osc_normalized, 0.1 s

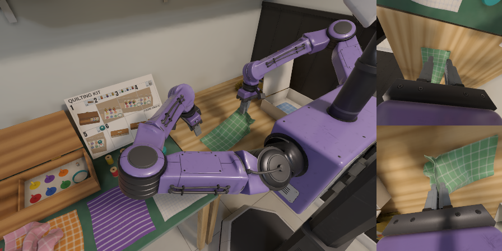R 428 -85 139, 0 4 -100, 1 100 4, 7. L 422 211 159, 2 -31 -95, 100 5 0, 30. Base. Camera -65 541 717, 64 -38 -67, -53 -85 -2

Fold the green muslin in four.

[0.040, -0.001, -0.015, 0.000, 0.000, 0.025, 0.88, 0.000, 0.000, 0.000, 0.000, 0.000, 0.000, 0.37, 0.000, 0.000, 0.000]
